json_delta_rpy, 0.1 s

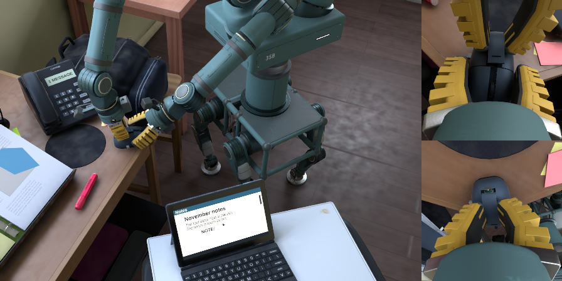R 192 -646 808, 5 21 -98, -97 25 0, 17. L 202 -609 781, -23 -82 -53, -96 26 0, 56. Camera 1178 -926 1830, -59 34 -73, 51 86 0

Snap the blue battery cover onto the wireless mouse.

{"right": {"position": {"x": 0.2, "y": 0.1, "z": 2.4}, "grip": 0.14}, "left": {"grip": 0.53}}
